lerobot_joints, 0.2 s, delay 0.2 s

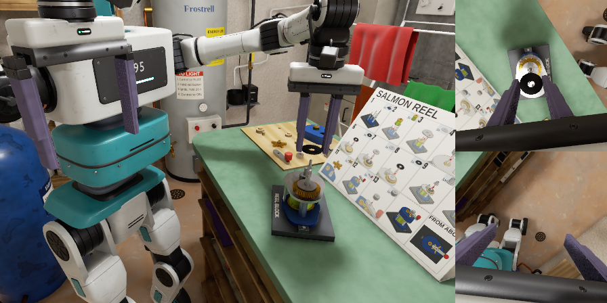R joints -7 136 40 122 -37 86 -130, 297 -226 290, 0 0 -100, 0 -100 0, 128. L joints 103 20 -84 71 -81 103 -14, 532 110 208, -1 0 -100, -92 -40 1, 42. Torso joints 383. Base. Camera 670 -462 476, -46 76 -45, 85 52 1
{"right_j1.pos": -6.9, "right_j2.pos": 136.2, "right_j3.pos": 40.1, "right_j4.pos": 121.8, "right_j5.pos": -37.3, "right_j6.pos": 85.5, "right_j7.pos": -130.3, "right_grip.pos": 100, "left_j1.pos": 102.8, "left_j2.pos": 20.0, "left_j3.pos": -84.4, "left_j4.pos": 70.8, "left_j5.pos": -81.4, "left_j6.pos": 103.5, "left_j7.pos": -14.1, "left_grip.pos": 33, "t1.pos": 383.0, "forward.pos": 0.0, "left.pos": 0.0, "turn_left.pos": 0.0}

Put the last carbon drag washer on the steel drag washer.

{"right_j1.pos": -6.9, "right_j2.pos": 136.1, "right_j3.pos": 40.1, "right_j4.pos": 121.8, "right_j5.pos": -37.3, "right_j6.pos": 85.5, "right_j7.pos": -130.3, "right_grip.pos": 100, "left_j1.pos": 101.9, "left_j2.pos": 19.9, "left_j3.pos": -84.7, "left_j4.pos": 71.1, "left_j5.pos": -82.2, "left_j6.pos": 102.2, "left_j7.pos": -13.9, "left_grip.pos": 23, "t1.pos": 383.0, "forward.pos": -0.2, "left.pos": 0.0, "turn_left.pos": 0.0}
